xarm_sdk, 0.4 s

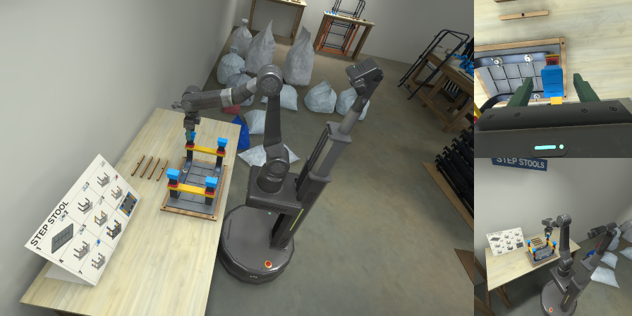R 529 -58 240, 0 0 -100, -1 -100 0, 70. Base. Camera 295 918 1047, -2 -73 -68, -98 -12 16
arm.set_servo_cartesian([528.6, -58.3, 240.2, -179.9, -0.2, -0.7])
arm.set_gripper_position(539)
base.move(0.0, 0.0, 0.0)

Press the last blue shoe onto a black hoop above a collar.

arm.set_servo_cartesian([529.1, -58.4, 270.7, -179.9, -0.1, -0.8])
base.move(0.0, 0.1, 0.0)
